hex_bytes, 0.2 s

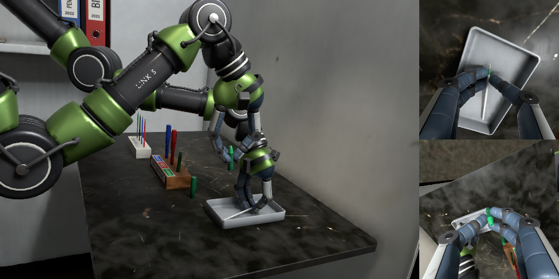R 60 202 596, 0 100 0, -99 0 -12, 0, tips 0 -9 146, 12 10 147, -12 5 145. L 142 380 740, 5 100 5, 65 0 -76, 1, tips 0 8 146, 12 -10 147, -12 -11 146. Base. Camera 1161, 3 29 96, 100 -9 0

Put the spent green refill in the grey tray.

800800800800800800FFF800800800800800800800800800800800800800800800FFF8008118048007EE8048007F0805800800800
